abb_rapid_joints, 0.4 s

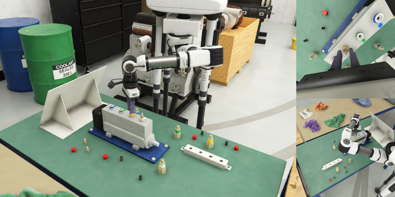R joints -41 105 90 111 76 85 -19, 681 -125 195, -1 0 -100, -78 -63 1, 23. Torso joints 669. Base. Camera 1612 250 809, -83 -26 -48, -30 95 1
MoveAbsJ [-41.0,104.9,89.7,111.3,75.6,84.9,-18.9], vmax, fine, tool0;
g_MoveTo 22.9;
Set_torso [668.8];
Set_base [0.0,0.0,0.0];

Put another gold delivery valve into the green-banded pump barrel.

MoveAbsJ [-40.8,106.1,88.0,110.4,73.8,86.2,-18.4], vmax, fine, tool0;
g_MoveTo 25.9;
